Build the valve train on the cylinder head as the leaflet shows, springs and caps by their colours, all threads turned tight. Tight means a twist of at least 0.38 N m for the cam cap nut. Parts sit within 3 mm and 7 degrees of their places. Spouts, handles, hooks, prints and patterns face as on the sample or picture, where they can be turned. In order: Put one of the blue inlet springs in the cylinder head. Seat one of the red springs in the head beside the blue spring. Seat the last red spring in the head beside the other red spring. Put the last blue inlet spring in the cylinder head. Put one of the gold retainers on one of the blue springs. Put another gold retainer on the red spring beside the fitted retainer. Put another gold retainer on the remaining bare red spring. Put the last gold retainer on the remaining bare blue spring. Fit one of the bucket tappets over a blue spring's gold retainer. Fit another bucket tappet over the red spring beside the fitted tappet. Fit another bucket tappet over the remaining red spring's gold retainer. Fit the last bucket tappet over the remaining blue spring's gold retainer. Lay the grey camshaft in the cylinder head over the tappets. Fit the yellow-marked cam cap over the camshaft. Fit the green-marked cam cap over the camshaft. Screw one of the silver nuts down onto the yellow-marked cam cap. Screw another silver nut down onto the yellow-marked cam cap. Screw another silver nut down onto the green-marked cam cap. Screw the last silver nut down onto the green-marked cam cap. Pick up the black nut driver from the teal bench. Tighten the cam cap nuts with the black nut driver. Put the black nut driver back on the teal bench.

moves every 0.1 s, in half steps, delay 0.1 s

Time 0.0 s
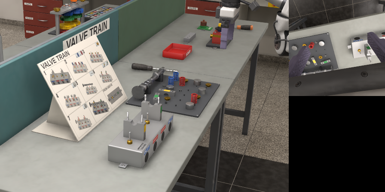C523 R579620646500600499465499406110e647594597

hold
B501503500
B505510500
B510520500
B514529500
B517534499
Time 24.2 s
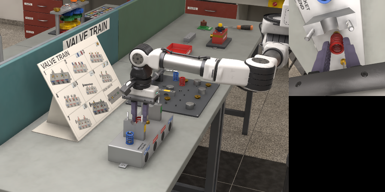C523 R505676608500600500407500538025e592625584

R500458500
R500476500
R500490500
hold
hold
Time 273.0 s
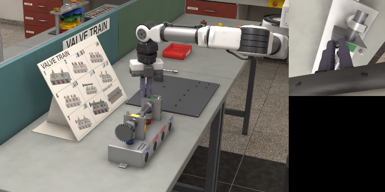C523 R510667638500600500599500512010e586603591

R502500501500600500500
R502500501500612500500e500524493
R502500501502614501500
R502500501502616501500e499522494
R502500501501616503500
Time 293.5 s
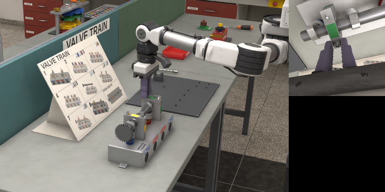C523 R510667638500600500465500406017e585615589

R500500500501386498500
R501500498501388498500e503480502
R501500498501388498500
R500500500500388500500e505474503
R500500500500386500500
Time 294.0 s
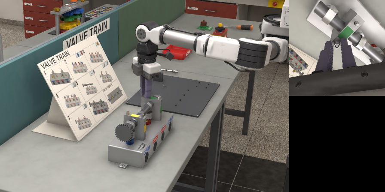C523 R510667638500600500560500420017e585611589

R500500500498386499500e501476506
R500500500501388498500e501478506
R499500502501400498500
R500500500500420500500e501480506
R500500500500448500500
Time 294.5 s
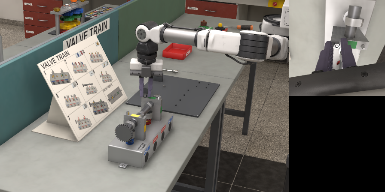C523 R510667638500600500600500503017e586605590

R500498500500476500500
hold
hold
R500500500500502500484
hold
R500500500500500500500
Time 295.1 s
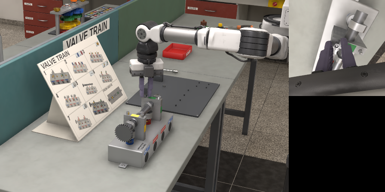C523 R510667638500600500598500519017e586603591

hold
hold
hold
R503500499500512500500
R503500499500534500500
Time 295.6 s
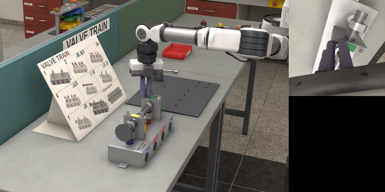C523 R510667638500600500598500519010e586603591

R502500501500562500500e500514496
R502500501500590500500
R502500501500608500500e499522494
R500500500500614500500
R500500500502614501500e498520496
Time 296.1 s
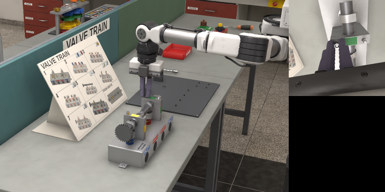C523 R510667638500600500592500460009e586607590

R500500500502612501500
R500500500501612503500e497518498
R500500500499614502500
R499500502501614503500e497520498
R499500502502612501500
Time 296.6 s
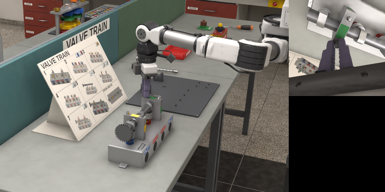C523 R510667638500600500515500401009e585612589

R499500502502612501500e498512499
R499500502502614501500
R499500502501614503500
R501500503501614503500e498516499
R501500503502612501500
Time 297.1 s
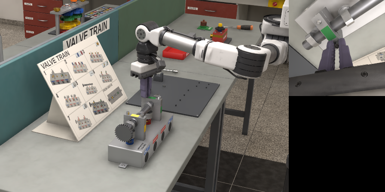C523 R510667638500600500424500435009e585617588

R501500503500612500500e497508501
R501498503500614500500
R501498503502614501500e497508501
R501498503502614501500
R501498503502614501500e497510501
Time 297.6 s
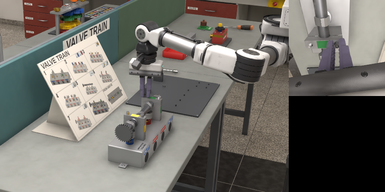C523 R510667638501600500404501529010e584620588

R501498503502614501500
R501498503502612501500e501510498
R501498503501612503500
R501498503501614503500e500504500
R501498503500602500500
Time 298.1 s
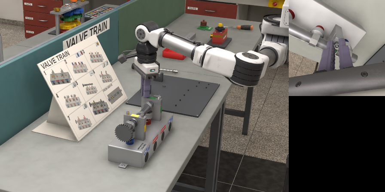C523 R510667638500600500483500599010e584623588

R502498501500580500500
R500500500500466500500e500498500
hold
R500500500500464500500
hold
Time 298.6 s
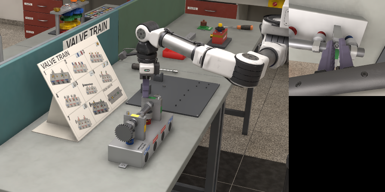C523 R510667638500600499495501600010e584623588

hold
R500500500500500500510
R500500500500500500507
hold
hold
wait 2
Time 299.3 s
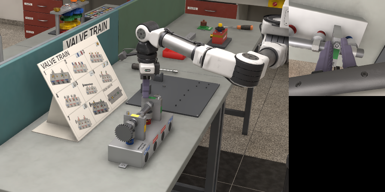C523 R510667638500600499495501600017e584623588

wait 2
R499488502
R501476506
R505470526
R511474551500494500505
R517488576500484500500e475484518
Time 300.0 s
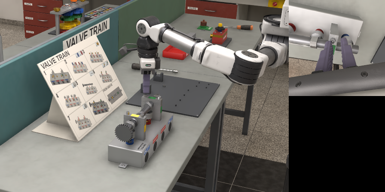C523 R510663641500600500495500600017e583622589

R521502588500472500500e466490524
R520512585500464500500e466496524
R516514573501462498500e469496523
R515516563501462498500e472496523
R514516561501460498500e472500523
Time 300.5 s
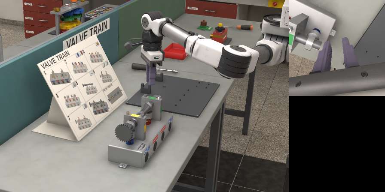C523 R515664662500600499468501595022e575619595

R514516561500460500500e471500524
R513516559500460500500e474496524
R513518559500460500500
R513520559501460498500
R514518561501462498500
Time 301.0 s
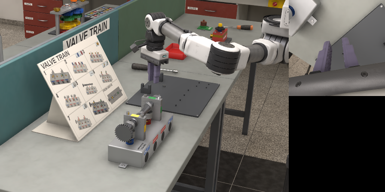C523 R518668677500600499437501577022e567619601

R514520561500462500500
R514520561500460500500e471500532
R513520559500460500500e471494536
R513520559500460500500
R513522559500460500500
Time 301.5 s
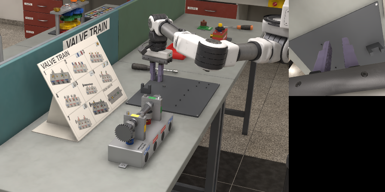C523 R521674693500600499414500551022e559619610

R513522559500460500500
R513522559500462500500
R514522561500462500500e473502544
R514522561500460500500e473500547
R514522558500460500500e475502548
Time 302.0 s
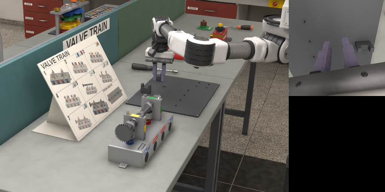C523 R525679709500600499402500518022e552620622

R513524559503460499500e477510545
R513524559500462500500e477512549
R513524562500462500500e477510552
R515528571500462500500e476510565
R517532579500462500500e476516572
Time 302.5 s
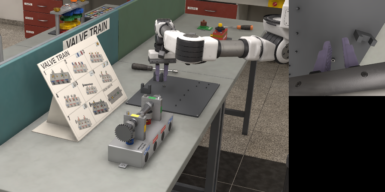C523 R528685725500600500402500483022e545622635

R521536584500470500500e479518576
R520534583500480500500
R513526562
R508516540
R504508517
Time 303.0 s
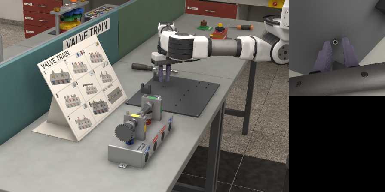C523 R532693744500600499407500464022e541626654

R501502506
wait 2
R500514500500498500500
R500528500500496500500e499508502
R500534500
R500528500
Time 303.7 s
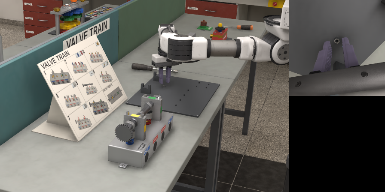C523 R533697745500600499407500463022e540628656

R503518499
hold
hold
R500498500500500500479
hold
hold
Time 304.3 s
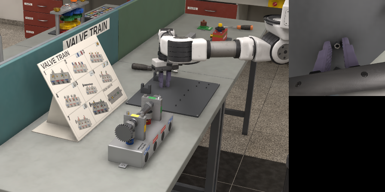C523 R533701745500600500407500463022e540630656

hold
hold
hold
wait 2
R498490499
R498476492
